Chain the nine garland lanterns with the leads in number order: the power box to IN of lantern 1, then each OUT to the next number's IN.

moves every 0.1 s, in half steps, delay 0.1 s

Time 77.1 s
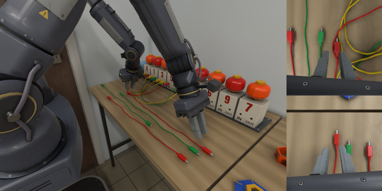C527 R540582338526591467421500439021e487463339 L474582433477590536585500553021e439467411

R500506490497510500500 L494506502499490498500
R498502497500504500500
L500498500
hold
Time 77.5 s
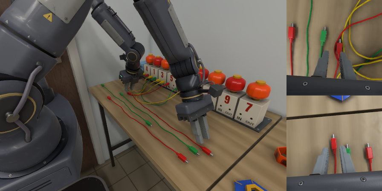C527 R541583336524591465418500443021e488464339 L474583433476591534582500557021e439468412

R500498500 L500500500500500500494
R502506496 L501504509
R504516492500502500500 L504510517500498500500
R505522489500504500500 L504516519
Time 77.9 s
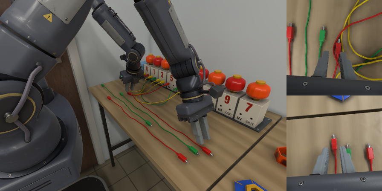C527 R541585336524591465418500443021e489465340 L475584434476591534582500557015e440469413

R505520489500504500500 L500520514500498500500
R503516490 L495520511
R503514493 L493516507
R501512494 L492514506
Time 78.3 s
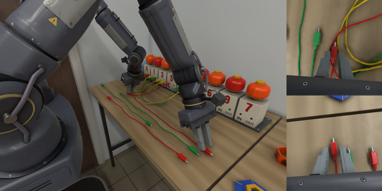C527 R542589334523591465417500445021e490468340 L475588437475591534581500558015e441472414

R501512494 L493514505
hold
L498502501
hold
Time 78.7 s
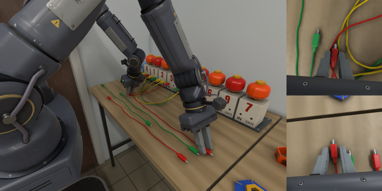C527 R543591333523591465417500445021e492469341 L474590438475591534581500558015e442473414

hold
hold
hold
L497500502
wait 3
